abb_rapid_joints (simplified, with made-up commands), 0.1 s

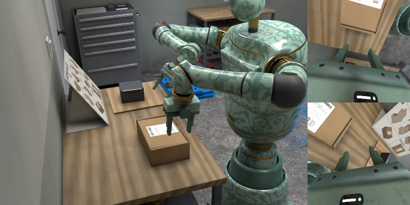R joints 110 28 -96 133 101 -121 92, 452 -94 157, 62 -9 -78, 61 -57 55, 60. L joints 125 54 -109 109 134 -96 -8, 485 243 171, 8 -11 -99, -100 -1 -8, 60. Torso joints 286. Base. Camera 758 1082 736, -20 -87 -46, -97 25 -6
T_ROB_R: MoveAbsJ [109.6,27.6,-96.1,132.7,101.4,-121.1,92.3], v10, fine, tool0;
T_ROB_R: g_MoveTo 60.1;
T_ROB_L: MoveAbsJ [124.6,53.6,-108.6,108.9,133.5,-95.6,-8.4], v10, fine, tool0;
T_ROB_L: g_MoveTo 60.0;
Set_torso [286.1];
Set_base [0.0,0.0,0.0];

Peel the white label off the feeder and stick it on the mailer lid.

Stop;
